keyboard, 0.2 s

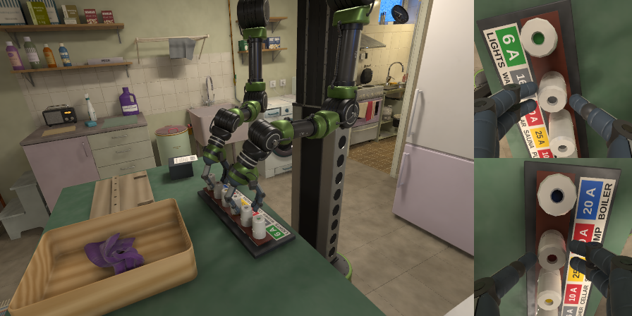R -104 434 830, 1 100 1, 78 -1 63, 38, tips 0 -28 145, 12 27 146, -12 27 147. L -4 434 653, 1 100 0, -97 1 -23, 38, tips 0 28 145, 12 -27 147, -12 -27 146. Base. Camera 529, -3 38 93, 100 7 0

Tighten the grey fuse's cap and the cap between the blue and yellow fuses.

R> a1 f1 q5 x9 thumb 0 3 0 index 0 -2 0 middle 0 -3 0 L> f2 q3 x8 thumb 0 -2 0 index 0 3 0 middle 0 2 0
